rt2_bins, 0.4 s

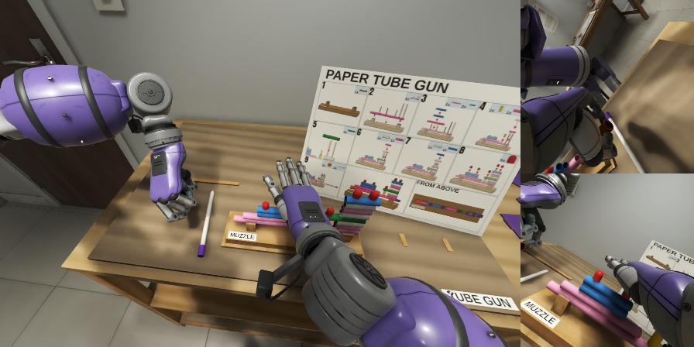R 409 108 72, 34 34 -88, 78 41 47, 29, tips 56 104 74, 27 143 97, 4 154 102, -18 145 98. L 328 284 73, 21 -32 -92, 93 36 8, 7, tips 18 -31 106, 18 -61 108, 7 -45 63, -10 -43 56. Base. Head 28 46. Camera 174 37 434, 61 33 -72, 47 -88 0

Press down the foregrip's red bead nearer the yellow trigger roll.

0 128 128 116 129 128 127 174 129 127 128 128 128 128 128 128 128 128 128 128 128 128 128 128 128 128 255 128 128 128 128 128 128 128 128 128 128 128 128 128 128 128 128 128
